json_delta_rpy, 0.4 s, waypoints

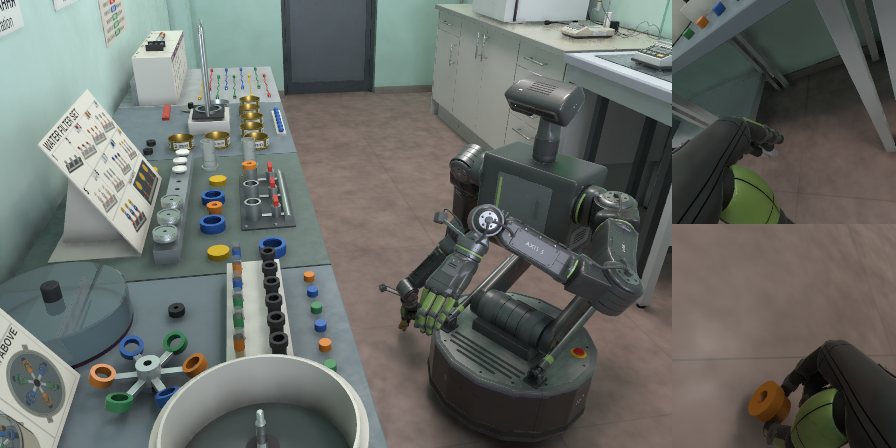R 36 -422 48, 18 8 -98, -91 -38 -19, 13, tips 15 26 124, 16 65 125, 6 43 67, -9 40 60, -21 39 54. L 577 120 686, 0 0 -100, -100 0 0, 96, tips 15 12 123, 21 -106 124, 4 -106 125, -13 -107 122, -28 -104 102. Base. Camera 1366 700 1409, -58 -67 -47, -76 65 1

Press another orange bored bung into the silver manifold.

{"right": {"position": {"x": -0.7, "y": 0.6, "z": 55.7}, "grip": 0.00, "thumb": {"thumb_x": 1.8, "thumb_y": 18.9, "thumb_z": -5.5}, "index": {"index_x": 2.5, "index_y": -18.4, "index_z": -5.9}, "middle": {"middle_x": 0.0, "middle_y": 0.5, "middle_z": -4.0}, "ring": {"ring_x": -0.5, "ring_y": 1.4, "ring_z": -2.7}, "little": {"little_x": -0.1, "little_y": 1.2, "little_z": -2.7}}, "left": {"position": {"x": -0.2, "y": 0.0, "z": 0.1}}}
